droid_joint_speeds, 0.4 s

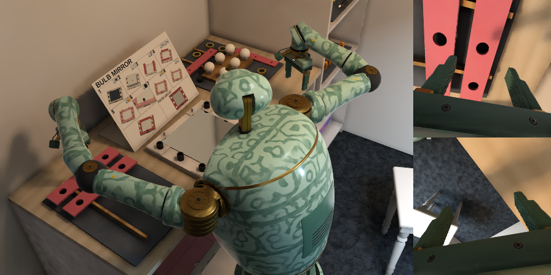R joints 109 115 -77 114 -131 130 -116, 296 -564 910, 0 1 -100, 93 -36 -1, 90. L joints 112 23 -87 53 131 -119 -18, 685 212 902, 1 -1 -100, 100 2 1, 72. Torso joints 170. Base. Camera -413 806 2029, 48 -55 -68, -78 -62 -5

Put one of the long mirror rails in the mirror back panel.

[0.00, 0.00, 0.00, 0.00, 0.00, 0.00, 0.00, 0.18, -0.08, 0.02, 0.01, 0.03, -0.09, 0.08, -0.04, 0.35, 0.000, 0.000, 0.000, 0.000]
